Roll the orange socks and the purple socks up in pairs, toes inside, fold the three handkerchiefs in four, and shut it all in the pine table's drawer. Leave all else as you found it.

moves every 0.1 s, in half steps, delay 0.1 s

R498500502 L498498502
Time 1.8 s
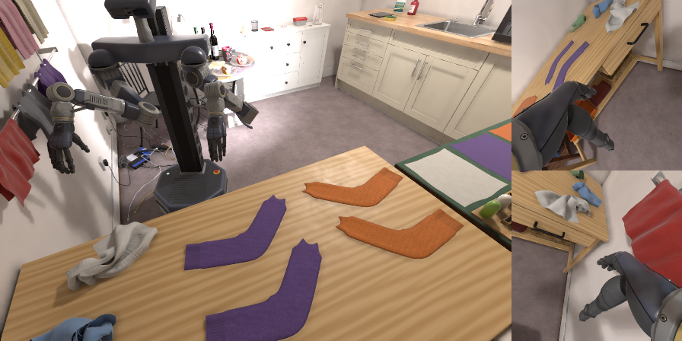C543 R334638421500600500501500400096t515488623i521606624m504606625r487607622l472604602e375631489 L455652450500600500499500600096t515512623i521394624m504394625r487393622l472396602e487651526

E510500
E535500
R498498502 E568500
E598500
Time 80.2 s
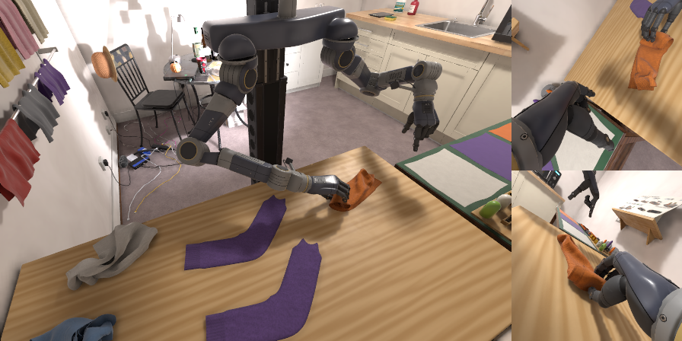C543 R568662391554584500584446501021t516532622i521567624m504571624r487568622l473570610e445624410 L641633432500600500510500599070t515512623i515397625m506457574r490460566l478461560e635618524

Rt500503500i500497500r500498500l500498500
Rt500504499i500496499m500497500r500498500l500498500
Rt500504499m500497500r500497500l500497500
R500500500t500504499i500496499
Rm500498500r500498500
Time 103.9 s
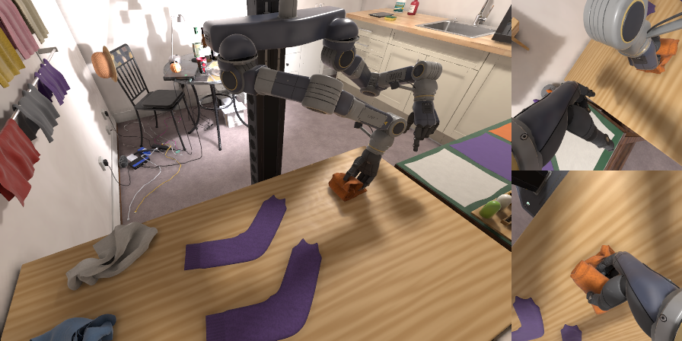C543 R581657404427546450538589526037t515522624i521573625m504575624r488572622l472574609e544574406 L642633432500600500510500599070t515512623i515397625m506457574r490460566l478461560e636618524

R509492509512500486500
R511490510510500485500t500496500i500503500m500505500r500504500l500504500
R510488512510500485500m500501500
R507488508510500485500t500497500i500503500m500499500r500503500l500503500
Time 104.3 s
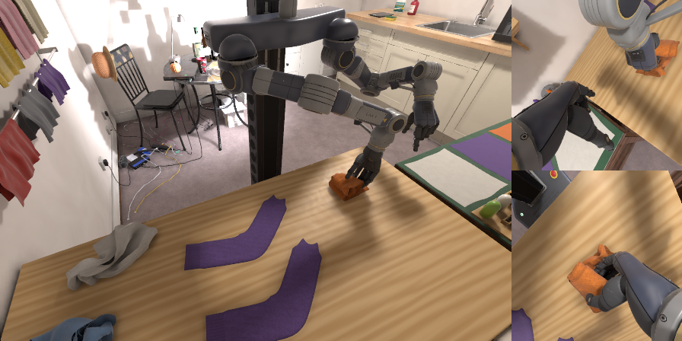C543 R583655406433558454548581533046t515518624i521576625m504581625r488577622l472578609e540572401 L642633432500600500510500599070t515512623i515397625m506457574r490460566l478461560e636618524

R504488506510500485500m500497501l500502500
R501486503513500482500t500497500i500503500m500499501r500503500l500503500e470482474
R496484498516500477500m500499500r500501500l500501500
R493482496517502475500t500497500i500503500m500502500r500503500l500503500
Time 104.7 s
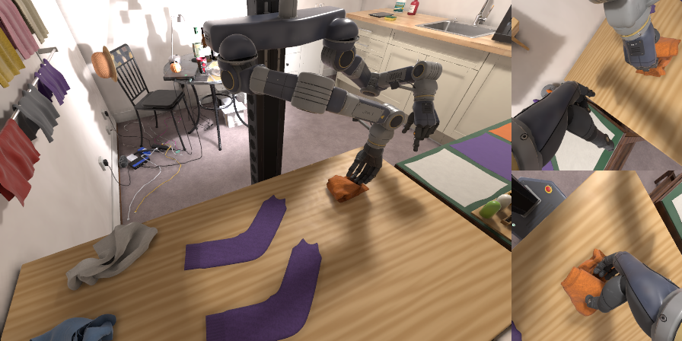C543 R585653407441570460558571540049t515515624i521579625m504580625r487580622l472582609e535568396 L642633432500600500510500599070t515512623i515397625m506457574r490460566l478461560e636618524

R492480498520502474500t500499500i500501500m499500500r500501500l500501500
R490478497520500474500t500497500i500503500m500503500r500503500l500503500
R489476495518500473500t500499500i500501500m500501500r500501500l501500500
R487474494518500473500t500496500i500504500m500504500r500504500l500503500e434496467
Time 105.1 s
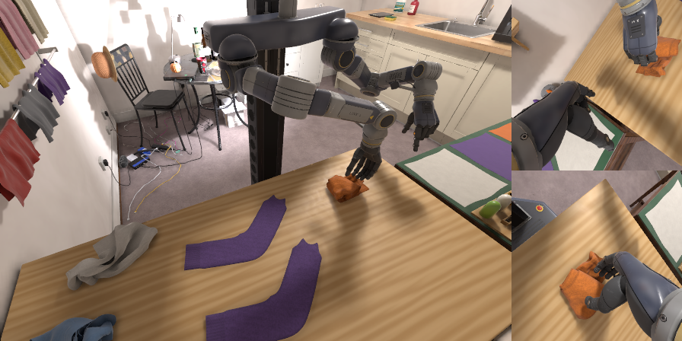C543 R584650407457585471570552548054t514513624i521581625m504581625r487582622l472584609e521566387 L641633432500600500510500599070t515512623i515397625m506457574r490460566l478461560e636618524

R486472493517500475500e432500471
R489480495513500482500i500502500r500502500e452506480
R494492499506500492500
hold
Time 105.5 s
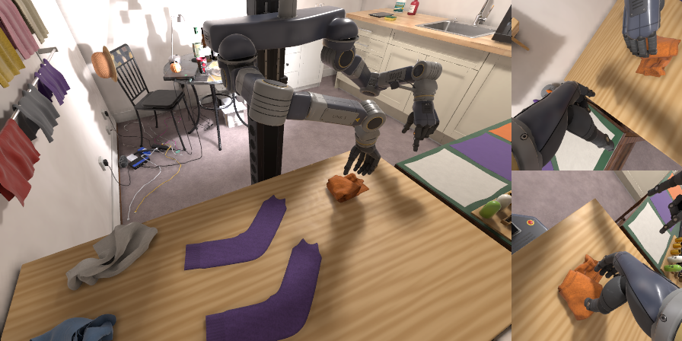C543 R583645406471594481577535553059t514510624i521584625m504584625r487585622l472587609e508566381 L641632432500600500510500599070t515512623i515397625m506457574r490460566l478461560e635618524

hold
hold
hold
hold
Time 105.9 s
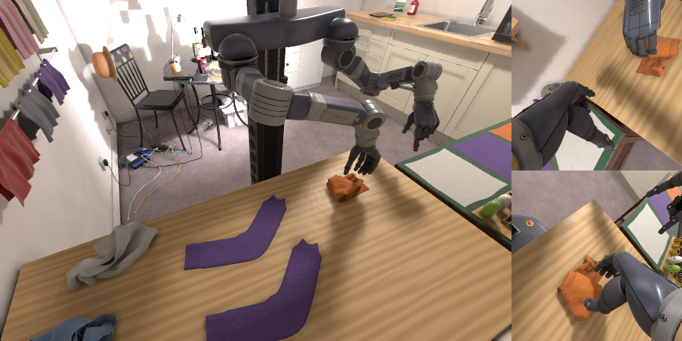C543 R583645406472594480577534553060t514509624i521584625m504584625r487585622l472587609e507566381 L642633432500600500510500600070t515512623i515397625m506457574r490460566l478461560e635618524

R484500492507502490500t501498500i500502500m500502500r500502500l500502500
R471500486512506481500t501496500i500503500m500503500r500503500l500504500
R466500483513506478500i500504500m500504500r500504500l501501500
R469500487513506478500t500497500l501502499
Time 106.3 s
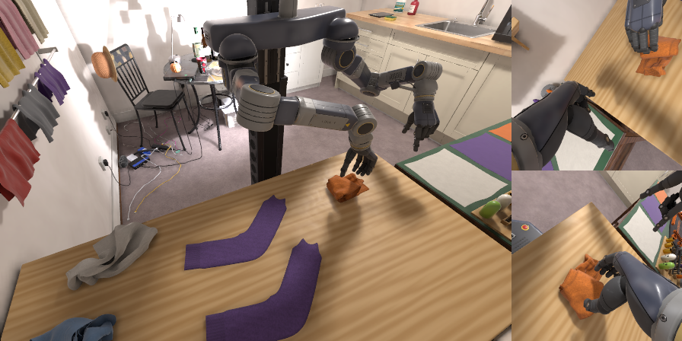C543 R580645404480597486581524553064t515507624i521586625m504586625r487587622l472590609e500568379 L642633432500600500510500599070t515512623i515397625m506457574r490460566l478461560e635618524

R472502488513506478500t500497500i500503500m500503500r500503500l500503499e426532492
R476504490513506478500t500497500i500503500m500503500r500503500l499505498e428536496
R478506491513506478500t500496500i500504500m500504500r500504500l499506498e430542501
R480506490513506478500
